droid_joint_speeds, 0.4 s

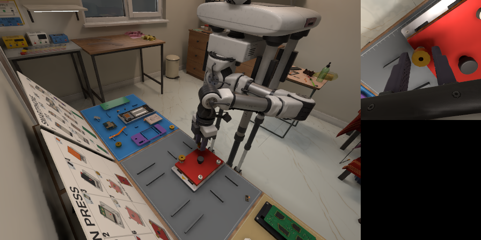R joints -97 90 79 136 82 98 162, 525 163 61, -1 0 -100, 36 93 0, 33. Torso joints 525. Base. Camera 940 442 556, -57 -55 -61, -73 68 7

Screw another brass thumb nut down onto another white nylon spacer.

[-0.02, 0.15, 0.06, 0.00, -0.05, -0.14, -2.03, 0.70, 0.000, 0.000, 0.000, 0.000]
